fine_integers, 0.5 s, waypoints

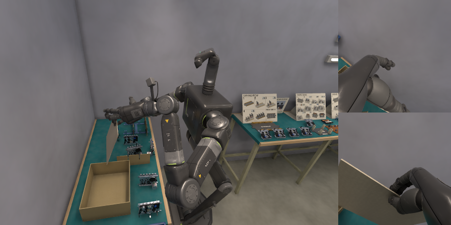R 493 -88 1104, 52 6 -85, 85 7 52, 0, tips 15 41 123, 24 53 125, 6 53 125, -10 42 56, -22 42 51. L 450 144 1349, 44 -87 -20, -83 -48 29, 96, tips 15 12 123, 23 -106 124, 6 -106 125, -10 -40 66, -21 -39 60. Base. Camera 402 788 1686, -22 -84 -50, -98 21 8
49286,-8803,110391,18365,20143,5798,0,1538,4150,12334,2446,5253,12515,616,5291,12473,-999,4211,5607,-2174,4152,5087,45010,14397,134920,17963,-7628,12210,9600,1505,1229,12299,2324,-10552,12429,593,-10614,12531,-973,-4010,6626,-2144,-3901,5981,0,0,0

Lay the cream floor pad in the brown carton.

50802,10863,109078,16800,19488,7423,0,2201,8034,9847,1767,3070,11318,433,3345,11209,-1046,4161,5671,-2136,4153,5082,44998,14514,134921,17952,-7646,12219,9600,1502,1195,12310,2262,-10562,12425,549,-10616,12531,-975,-4034,6626,-2097,-3921,6028,-19,11,0
